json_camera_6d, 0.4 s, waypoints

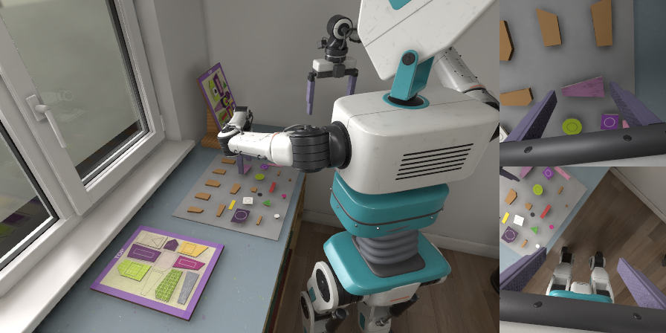R 275 -203 1008, 4 81 59, 98 -15 14, 128. L -22 -9 1346, 4 81 59, 32 -57 76, 96. Base. Camera 1590, -4 -81 -59
{"right": {"position": [0.275, -0.203, 1.008], "rotation": [-0.204, -0.571, 0.795, 0.978, -0.148, 0.145], "gripper": 0.128}, "left": {"position": [-0.022, -0.009, 1.346], "rotation": [-0.947, -0.157, 0.280, 0.318, -0.569, 0.758], "gripper": 0.096}, "base": [0.000, 0.000, 0.000]}

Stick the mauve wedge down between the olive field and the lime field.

{"right": {"position": [0.275, -0.203, 1.008], "rotation": [-0.204, -0.571, 0.795, 0.978, -0.148, 0.145], "gripper": 0.128}, "left": {"position": [-0.021, 0.006, 1.357], "rotation": [-0.947, -0.158, 0.280, 0.319, -0.570, 0.757], "gripper": 0.096}, "base": [0.000, 0.000, 0.000]}
